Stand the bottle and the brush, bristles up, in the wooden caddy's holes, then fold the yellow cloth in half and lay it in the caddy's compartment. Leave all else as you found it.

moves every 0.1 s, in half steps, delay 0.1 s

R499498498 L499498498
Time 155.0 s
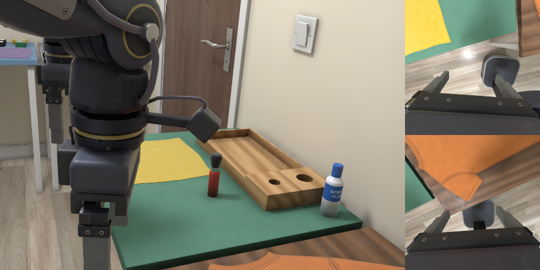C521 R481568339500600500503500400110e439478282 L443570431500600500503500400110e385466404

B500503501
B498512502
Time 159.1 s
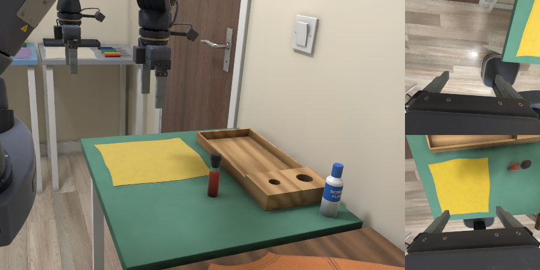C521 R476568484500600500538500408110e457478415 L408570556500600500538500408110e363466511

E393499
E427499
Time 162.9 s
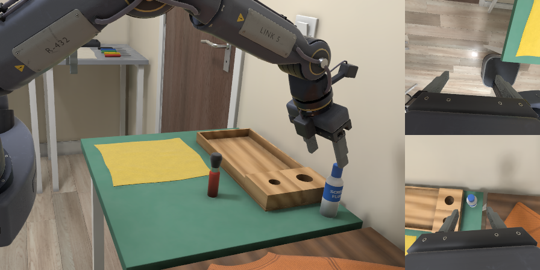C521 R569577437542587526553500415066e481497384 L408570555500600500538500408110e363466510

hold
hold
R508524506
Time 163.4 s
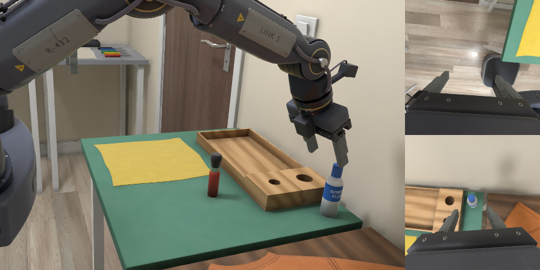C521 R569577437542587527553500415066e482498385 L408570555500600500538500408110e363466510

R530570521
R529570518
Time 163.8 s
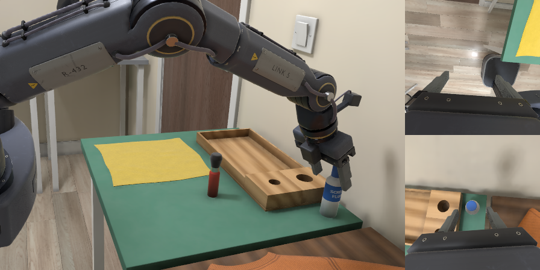C521 R576593442542587527554500416066e489511389 L408570555500600500538500408110e363466510

R515534511
R508518506
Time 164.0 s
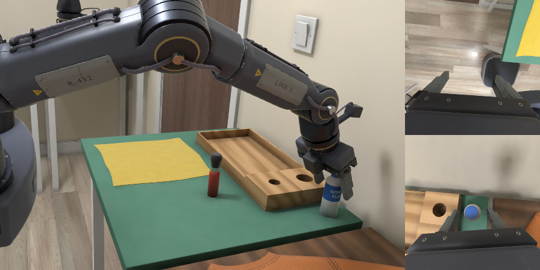C521 R579598444542587527554500416066e491517392 L408570556500600500538500408110e363466510

hold
hold
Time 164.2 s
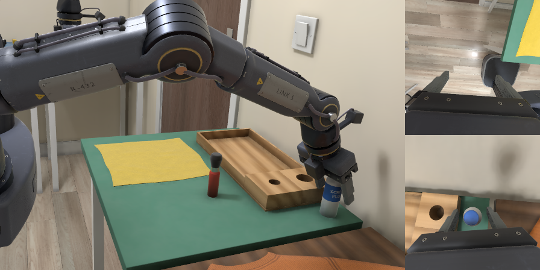C521 R580601444542587527554500416066e492519393 L408570555500600500538500408110e363466510

hold
R498498499500500500460
R498498499502500501460
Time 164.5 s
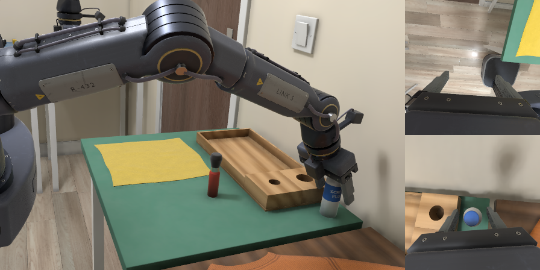C521 R580601444542587527554500416066e492519393 L408570555500600500538500408110e363466510

R498498499502500501460
hold
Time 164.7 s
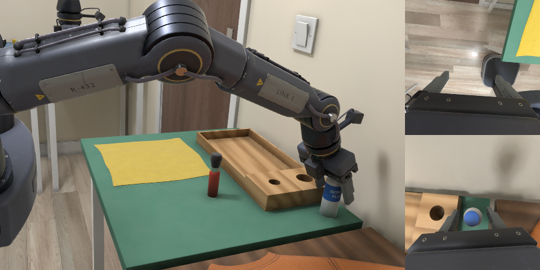C521 R580601445542587527554501416064e492519393 L408570556500600500538500408110e363466510

R498498499501500498460
R498498499501500498460
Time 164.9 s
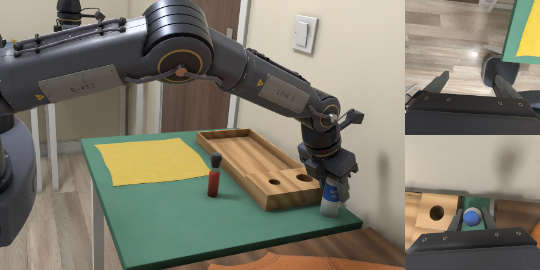C521 R580601444542587527554501416036e492520393 L408570555500600500538500408110e363466510

R498500499500500500490
R498500499500500500490
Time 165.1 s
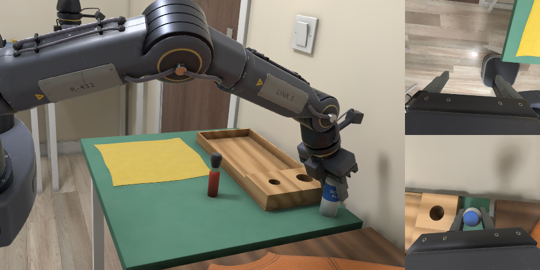C521 R580601444542586528554500416035e492519392 L408570555500600500538500408110e363466510

R498500499500500500490
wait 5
R496468505
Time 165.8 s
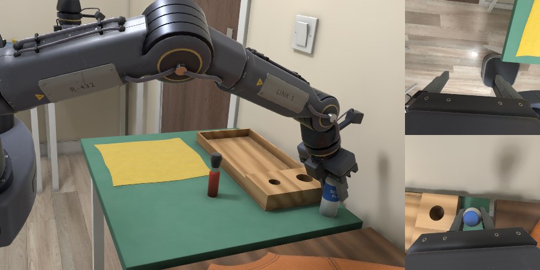C521 R580601444542586527554500416035e492519393 L408570555500600500538500408110e363466510

R493434512
R486408529
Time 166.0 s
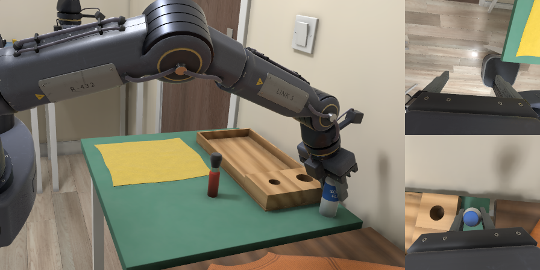C521 R580599445542587527554500416035e492518393 L408570555500600500538500408110e363466510

R477414547
R468442573
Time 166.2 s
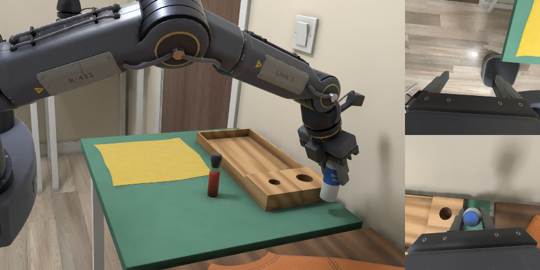C521 R579590447542586527554500416035e490513394 L408570555500600500538500408110e363466510

R462474586
R468506573
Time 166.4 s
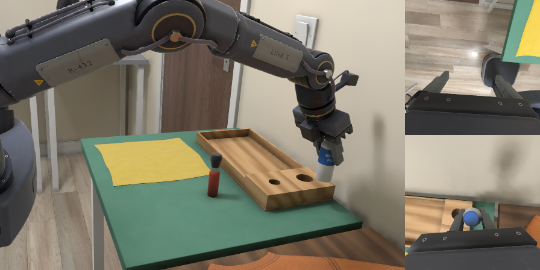C521 R577584452542586528554500416035e488509398 L408570555500600500538500408110e363466510

R478520547
R487518521500500500500
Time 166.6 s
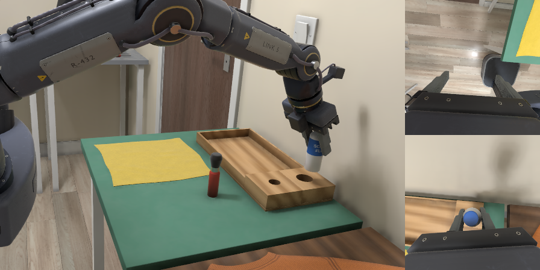C521 R573583462542586527554500416035e487508403 L408570556500600500538500408110e363466510

R494506504
hold
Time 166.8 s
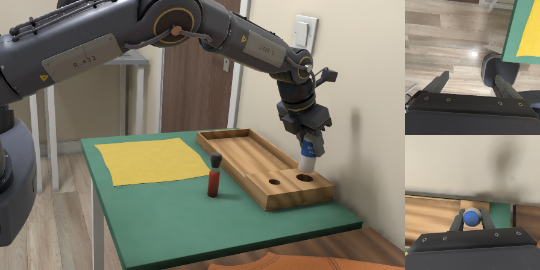C521 R571586466542587527554500416035e487509405 L408570556500600500538500408110e363466510

hold
R501510498
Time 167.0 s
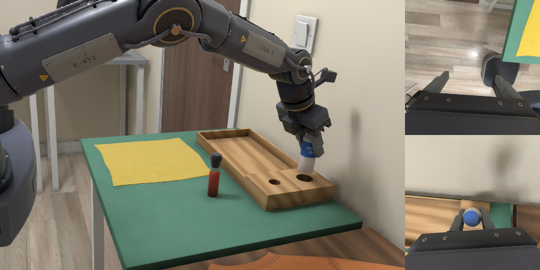C521 R571586466542587527554500416035e487509405 L408570556500600500538500408110e363466510

R502524496
R500530496
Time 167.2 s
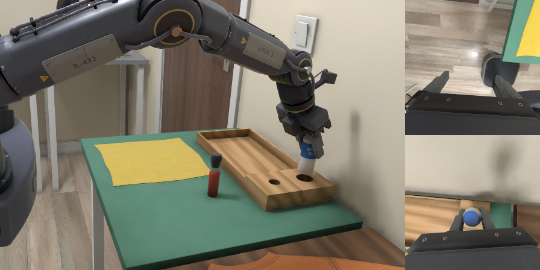C521 R571588466542587527554500416035e487510405 L408570556500600500538500408110e363466510

R499526497
R498526499
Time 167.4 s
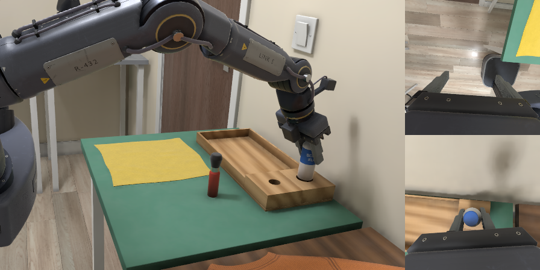C521 R571591466542587527554500416035e488511405 L408570556500600500538500408110e363466510

R498528499
R498530499
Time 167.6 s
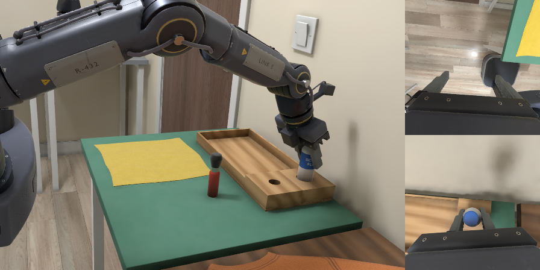C521 R571594466542587527554500416035e488513406 L408570556500600500538500408110e363466510

R497530497
R499518497
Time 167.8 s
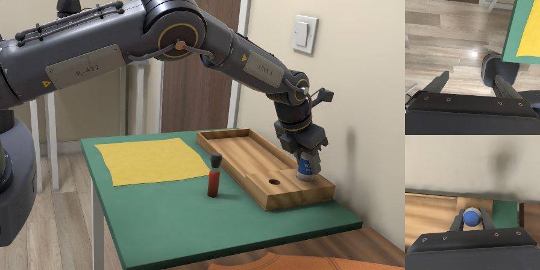C521 R571597466542587527554500416035e489514406 L408570556500600500538500408110e363466510

hold
hold
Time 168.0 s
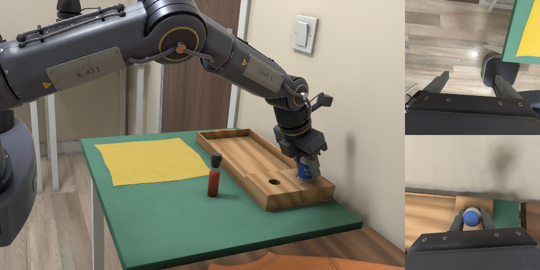C521 R571599466542587527554500416035e489516406 L408570556500600500538500408110e363466510

hold
R498498499500500500525
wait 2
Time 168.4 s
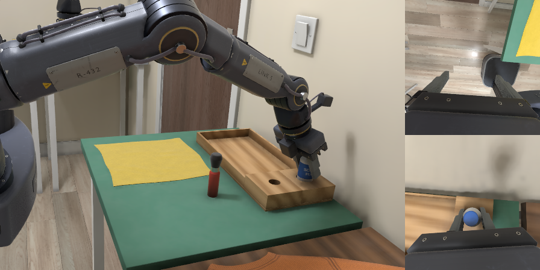C521 R571599466542587527554500416035e489516407 L408570556500600500538500408110e363466510

hold
hold
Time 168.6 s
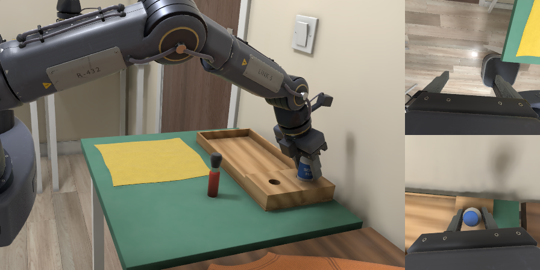C521 R571599466542587527554500416043e489516407 L408570556500600500538500408110e363466510

hold
hold
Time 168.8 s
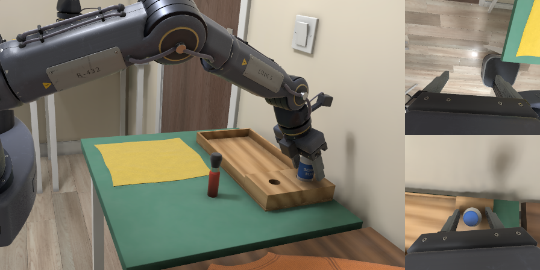C521 R571599466542587527554500416060e489516407 L408570556500600500538500408110e363466510

hold
R485472489
R471444482
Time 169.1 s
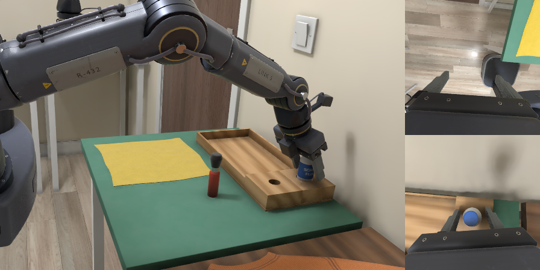C521 R571599466542587527554500416060e489516407 L408570556500600500538500408110e363466510

R462420476
R455416473
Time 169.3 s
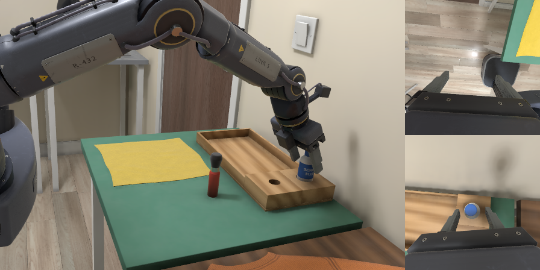C521 R567592464542586527554500416060e487510404 L408570556500600500538500408110e363466510

R443422470e458424459
R428436470e454424459
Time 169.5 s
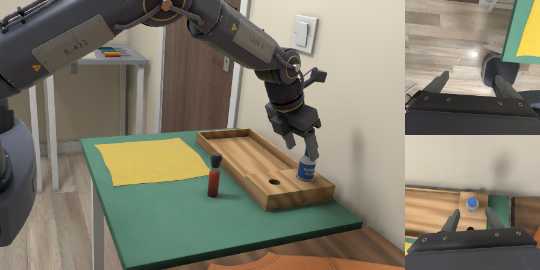C521 R564585462542586527554500416060e483502401 L408570556500600500538500408110e363466510

R413468475e451432471
R401490479e447436482
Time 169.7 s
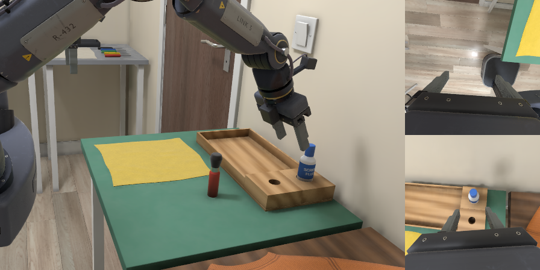C521 R555577458543586527554500416060e478493396 L408570556500600500538500408110e363466510

R395506481e445446491
R395506481e446450495
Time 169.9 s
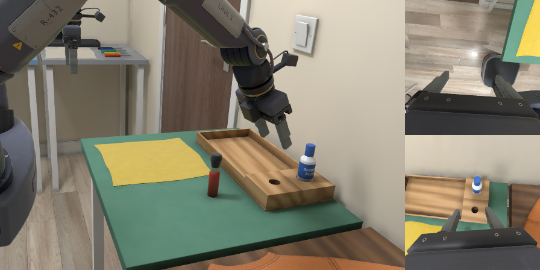C521 R544577456542586527554500416060e473486394 L408570556500600500538500408110e363465511

R398508480e446454500
R395508481e444456505
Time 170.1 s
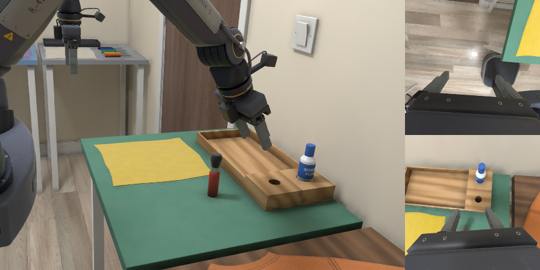C521 R533578454542586527554500416060e467481393 L408570556500600500538500408110e363466510

R397508482
R402508481499500502497
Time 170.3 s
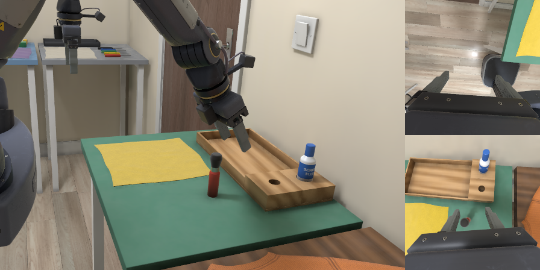C521 R522579452542586527554500416060e460476394 L408570556500600500538500408110e363466511

R414506484499500502497
R435504489
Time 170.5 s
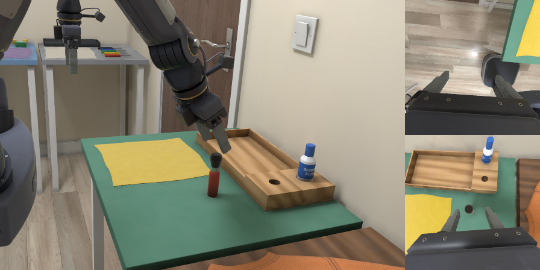C521 R512580450542587527554500416058e454472395 L408570556500600500538500408110e363466511

R464502492
hold
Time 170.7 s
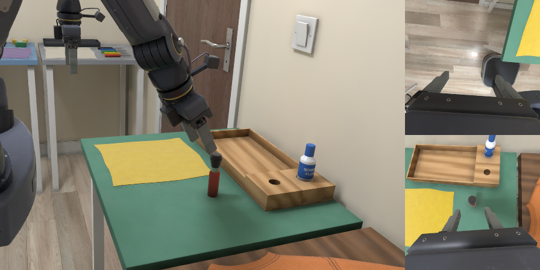C521 R507580449542587527554500416057e449469397 L408570556500600500538500408110e363466511

hold
hold
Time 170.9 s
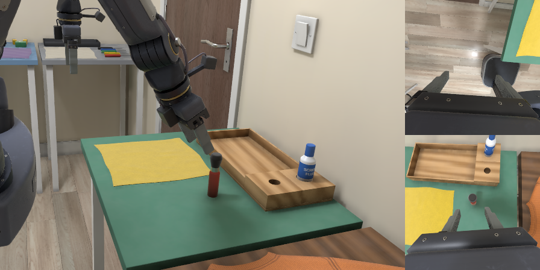C521 R506580449542587527554500416057e448469397 L408570556500600500538500408110e363466511

hold
hold
R514530508
